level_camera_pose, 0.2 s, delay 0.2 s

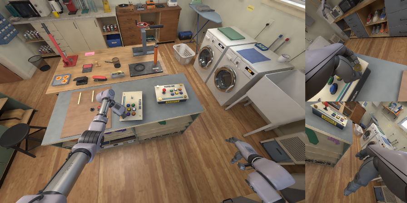R 459 661 81, 0 100 0, 20 0 98, 96, tips 15 -12 123, 26 105 124, 5 106 125, -16 106 122, -40 102 103. L -260 780 355, -1 100 0, -91 -1 42, 24, tips 15 -27 124, 22 -67 126, 5 -65 125, -12 -43 56, -28 -40 51. Base. Head 11 57. Camera 855, 0 84 54, 100 0 0
R615665270500600500520500598096t500500500i500500500m500500500r500500500l500500500 L435695339499600500409499542024t500500500i500500500m500500500r500500500l500500500 B500500500 E500500

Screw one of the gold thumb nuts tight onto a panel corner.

L435695339499600500407499463032t500503500i500497500m500494500r500503510l500502508 E499500
